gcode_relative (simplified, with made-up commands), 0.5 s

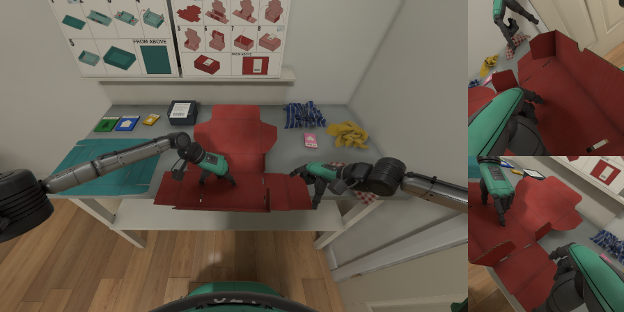R 394 -212 879, -5 21 -98, 92 38 3, 72, tips 15 -12 123, 15 106 123, 6 44 75, -10 40 66, -21 39 59. L 459 56 813, 1 0 -100, 3 100 0, 72, tips 15 13 122, 15 -105 124, 6 -44 75, -10 -41 66, -21 -39 59. Base. Head 0 45. Camera 105 -1 1362, 66 0 -75, 0 -100 0

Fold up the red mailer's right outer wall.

T1 G91 G1 X-18.8 Y-4.0 Z-10.4 A1.4 B-11.1 C0.1 S71.9
T2 G91 G1 X0.0 Y-0.1 Z-0.9 A0.0 B0.0 C0.0 S57.5
